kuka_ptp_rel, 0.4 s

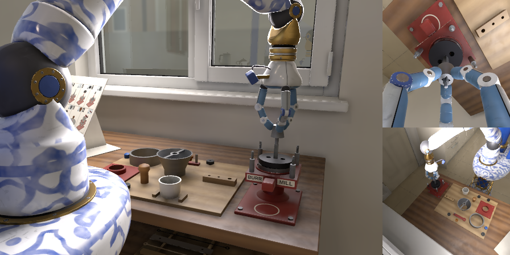R joints 11 38 -30 85 20 63 -72, 504 -269 188, 0 0 -100, 90 44 0, 18, tips 0 -17 146, 14 8 146, -15 9 146. Torso joints 530. Camera -244 -387 352, 89 41 -23, 42 -91 0

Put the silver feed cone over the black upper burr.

PTP_REL {A1 0.18, A2 0.59, A3 0.37, A4 0.65, A5 0.29, A6 -1.22, A7 -0.23}
GRIP(2.8)
